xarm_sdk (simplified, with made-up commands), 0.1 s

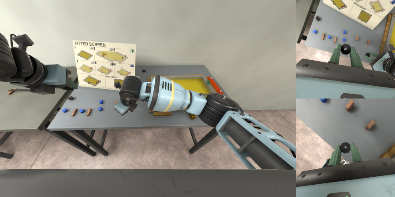R 467 123 83, 20 29 -94, 83 -56 0, 26. L 440 292 277, 55 8 -83, 11 -99 -2, 26. Base. Head 0 48. Camera 164 0 518, 67 0 -74, 0 -100 0
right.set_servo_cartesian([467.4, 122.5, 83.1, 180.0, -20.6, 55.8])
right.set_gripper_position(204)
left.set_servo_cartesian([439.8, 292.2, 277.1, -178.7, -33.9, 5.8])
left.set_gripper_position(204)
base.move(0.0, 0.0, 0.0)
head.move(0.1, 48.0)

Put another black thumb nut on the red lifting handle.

right.set_servo_cartesian([475.8, 81.3, 105.3, 180.1, -19.6, 48.3])
right.set_gripper_position(0)
left.set_servo_cartesian([441.9, 247.4, 253.9, -177.6, -31.2, -0.6])
left.set_gripper_position(0)
base.move(0.1, -0.1, 0.0)
head.move(0.2, 48.1)
